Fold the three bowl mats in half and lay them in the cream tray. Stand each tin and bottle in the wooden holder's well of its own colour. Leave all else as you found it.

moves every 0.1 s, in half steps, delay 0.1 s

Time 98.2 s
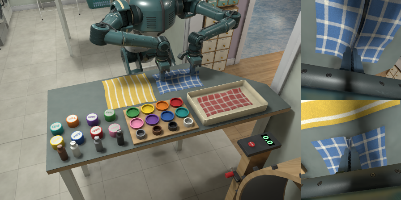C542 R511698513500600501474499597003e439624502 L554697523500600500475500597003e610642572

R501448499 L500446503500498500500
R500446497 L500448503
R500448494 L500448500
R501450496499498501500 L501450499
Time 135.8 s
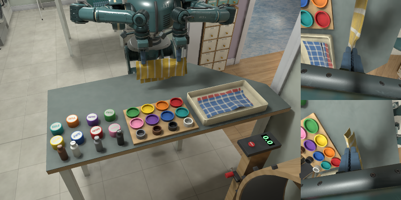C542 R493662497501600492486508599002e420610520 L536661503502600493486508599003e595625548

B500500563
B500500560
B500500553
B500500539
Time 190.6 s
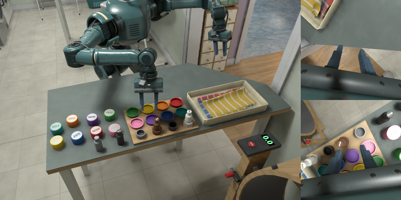C542 R490673426499596471400500503044e416628462 L590671528518597482431525567039e585632611

R422502475499510501500
R424504472499510501500
R424508472501512501500
R424512469501512501500
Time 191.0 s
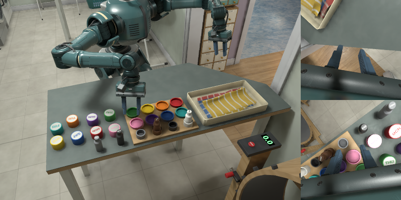C542 R472673420497595470401500512044e404631465 L590671528518597482431525567039e585632611

R426514468500510500500
R426514468500510500500
R428516468500510500500
R436516469500508500500
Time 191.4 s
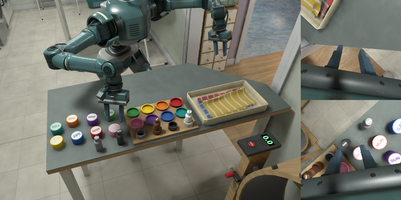C542 R456676413494596471402500520044e395635469 L590671528518597482431525567039e585632611

R444514472500508500500
R457512478
R473508485499504501500
R486504492
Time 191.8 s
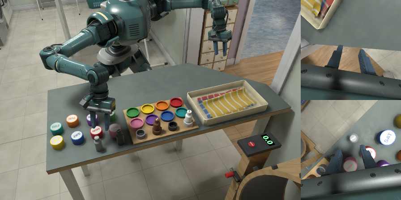C542 R444679407493596472403500525044e391636471 L590671528518597482431525567039e585632611

hold
hold
hold
R501504499
R500510497
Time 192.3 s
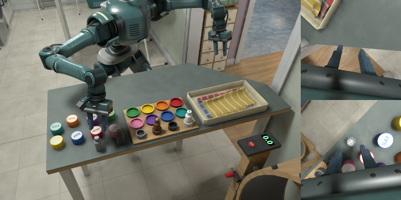C542 R443680407493595471403500525044e391636471 L590671528518597482431525567039e585632611

R497518494
R496524493
R497530492
R497534492
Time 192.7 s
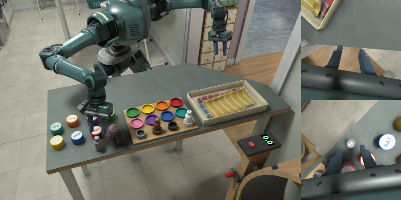C542 R443684405492595471403500525044e391637471 L590671528518597482431525567039e585632611

R497534492
R497532489
R497530489
R498526493
